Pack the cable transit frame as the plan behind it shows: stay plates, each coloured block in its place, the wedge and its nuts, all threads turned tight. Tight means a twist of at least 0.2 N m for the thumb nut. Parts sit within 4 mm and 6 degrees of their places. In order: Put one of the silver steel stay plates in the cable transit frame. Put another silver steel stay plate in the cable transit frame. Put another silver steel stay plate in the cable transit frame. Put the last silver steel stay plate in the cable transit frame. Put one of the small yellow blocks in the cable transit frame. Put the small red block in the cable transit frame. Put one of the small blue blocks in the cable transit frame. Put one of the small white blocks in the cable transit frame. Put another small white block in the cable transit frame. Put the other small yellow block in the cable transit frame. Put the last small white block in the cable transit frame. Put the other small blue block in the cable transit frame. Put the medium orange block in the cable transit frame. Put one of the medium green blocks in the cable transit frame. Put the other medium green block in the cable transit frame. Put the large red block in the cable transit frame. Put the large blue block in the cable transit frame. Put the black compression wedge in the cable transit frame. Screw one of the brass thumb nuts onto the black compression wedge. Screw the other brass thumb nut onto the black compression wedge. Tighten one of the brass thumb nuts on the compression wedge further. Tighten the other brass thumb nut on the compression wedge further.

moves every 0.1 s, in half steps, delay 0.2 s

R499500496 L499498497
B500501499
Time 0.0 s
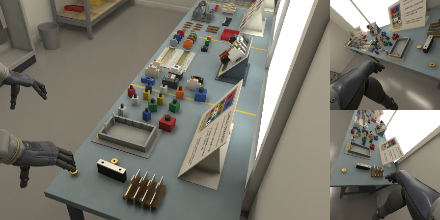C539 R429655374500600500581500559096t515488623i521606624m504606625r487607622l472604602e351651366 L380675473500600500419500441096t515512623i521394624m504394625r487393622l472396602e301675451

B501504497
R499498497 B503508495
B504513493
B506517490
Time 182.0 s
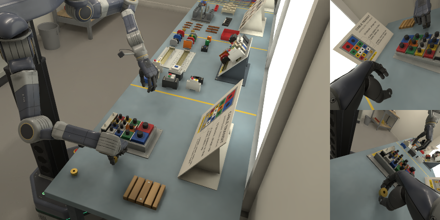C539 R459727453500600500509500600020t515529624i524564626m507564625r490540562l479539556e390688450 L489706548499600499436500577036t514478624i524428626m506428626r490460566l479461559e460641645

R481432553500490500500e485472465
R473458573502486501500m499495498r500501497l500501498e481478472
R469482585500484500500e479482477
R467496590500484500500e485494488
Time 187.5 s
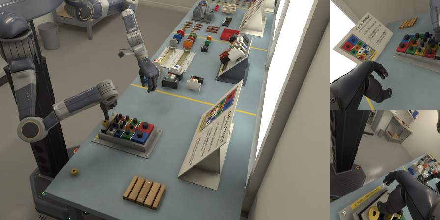C539 R446716507500600500483500599058t514514624i524587625m506587625r491541566l478539560e389686447 L489707548499600499436500577036t514478624i524428626m506428626r490460566l479461559e460641645

R488502470t503489501
R475502474t505488501
R467500486t509489500
R463500501t512496500
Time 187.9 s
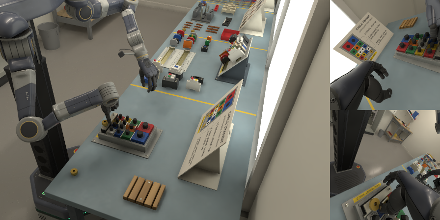C539 R446716502501600500483500598064t507508624i524587625m506587625r491541566l478539560e386686447 L490707548499600499436500577036t514478624i524428626m506428626r490460566l479461559e460641645

R470500517t510502500
R481498527t506505501
R498500529t502505501
R510500525t499506501
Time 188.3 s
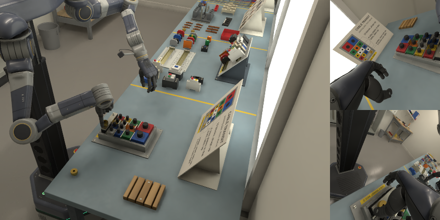C539 R440716503500600500483500599072t520500624i524587625m506587625r491541566l478539560e382688448 L489706547500600499436500577036t514478624i524428626m506428626r490460566l479461559e460641645

R519500518t496505500
R525500507t494504500
R528500493t492502500
R526500482t490498500
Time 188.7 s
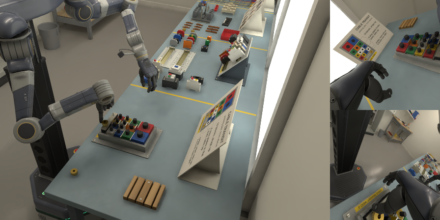C539 R442716508500600500483500599064t525508625i524587625m506587625r491541566l478539560e387688449 L489706548499600499436500577036t514478624i524428626m506428626r490460566l479461559e460641645

R515502471t488494499e505488485
R502502465t489489499
R487502465t494487499
R476500472t500486500
